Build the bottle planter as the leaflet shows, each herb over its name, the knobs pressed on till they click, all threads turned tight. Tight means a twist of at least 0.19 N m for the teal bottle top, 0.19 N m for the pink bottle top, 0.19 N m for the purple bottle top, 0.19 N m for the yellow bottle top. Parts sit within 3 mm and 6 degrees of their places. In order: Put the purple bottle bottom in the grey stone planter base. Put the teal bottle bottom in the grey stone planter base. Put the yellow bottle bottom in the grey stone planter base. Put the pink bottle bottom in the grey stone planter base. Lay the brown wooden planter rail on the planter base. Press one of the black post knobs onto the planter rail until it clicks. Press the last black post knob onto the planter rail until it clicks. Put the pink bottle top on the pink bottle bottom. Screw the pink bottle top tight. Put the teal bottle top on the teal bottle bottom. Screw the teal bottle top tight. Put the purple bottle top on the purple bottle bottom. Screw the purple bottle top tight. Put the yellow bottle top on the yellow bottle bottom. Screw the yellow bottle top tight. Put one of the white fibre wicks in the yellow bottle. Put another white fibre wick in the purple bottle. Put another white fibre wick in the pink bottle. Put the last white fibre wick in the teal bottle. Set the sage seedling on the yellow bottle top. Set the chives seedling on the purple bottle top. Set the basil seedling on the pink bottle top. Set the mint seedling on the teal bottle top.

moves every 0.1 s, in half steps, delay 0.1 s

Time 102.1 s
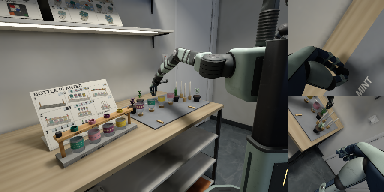C516 R692521503500600500424500565081t513490603i518589604m503590605r489590602e680447442 L519589571500600500553500415012t513474604i520448605m503450605r492472556e558505495

L484420445500476500500
L476432425500476500500
L469446414500476500500
L468458408498476499500e508440467
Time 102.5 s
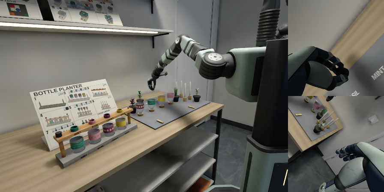C516 R693521503500600500424500565081t513490603i518589604m503590605r489590602e680447442 L515573559500600501566501425012t513474604i520448605m503450605r492472556e561486489

L467468403498474499500
L467474403500474500500
L466478401500474500500
L466482401500476500500
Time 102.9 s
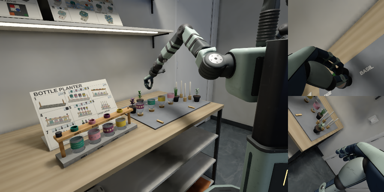C516 R692521503500600500424500565081t513490603i518589604m503590605r489590602e680447442 L507566538500600501580500439012t513474604i520448605m503450605r492472556e562473481

L467484400498476499500
L467486400498476499500
L466488401500476500500
L467488400500474500500
